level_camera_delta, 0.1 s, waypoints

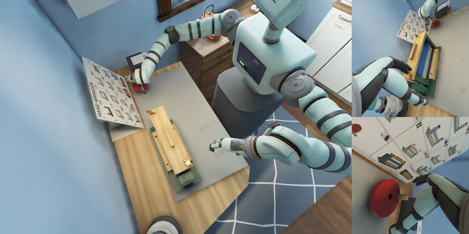R -283 787 659, 10 85 52, -98 -2 22, 81, tips 13 -20 98, 18 99 98, 3 100 99. L 138 561 153, -1 100 1, 96 1 -26, 70, tips 13 2 105, 18 -81 106, 4 -81 106. Base. Camera 875, -5 89 45, 100 6 0

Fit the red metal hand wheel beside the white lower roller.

R500552500t500500500i500500500m500500500 L500500500500499500499t500500500i500500500m500500500 B500500500
